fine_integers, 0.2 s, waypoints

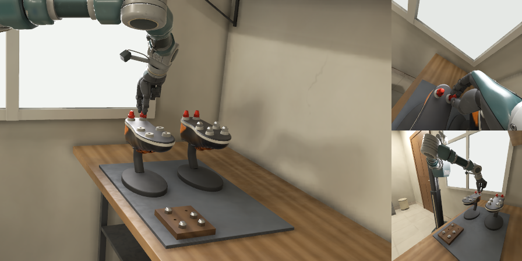R 530 -138 214, -1 1 -100, 42 91 0, 4, tips 15 37 124, 24 54 125, 6 57 126, -10 42 56, -22 42 51. Base. Camera -385 -1273 533, 69 68 -25, 72 -69 10
53032,-13828,21387,-6676,-30618,-69,381,1487,3656,12387,2414,5397,12518,617,5676,12553,-1002,4211,5622,-2172,4170,5073,0,0,0

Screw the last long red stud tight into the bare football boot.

52984,-13850,21431,-7087,-30578,12,0,1681,4843,11991,2200,4908,12344,614,4860,12155,-1049,4158,5689,-2133,4172,5064,2,-10,-2
